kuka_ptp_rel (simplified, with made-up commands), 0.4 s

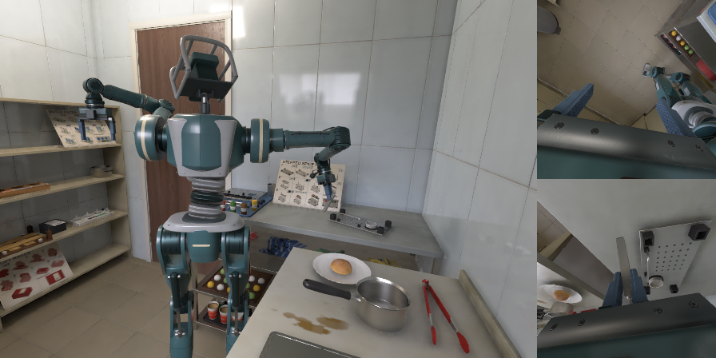R joints 55 99 -79 101 80 -86 -44, 238 -591 143, -32 -20 -93, 74 -67 -11, 15. L joints 110 0 58 122 55 104 48, 154 472 425, 0 0 -100, 0 -100 0, 110. Torso joints 481. Base. Camera -1039 -165 519, 97 -8 -22, -8 -100 3

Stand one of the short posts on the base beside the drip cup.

R: PTP_REL {A1 -3.79, A2 4.40, A3 -1.14, A4 -6.53, A5 -5.30, A6 1.94, A7 -6.21}
R: GRIP(0.4)
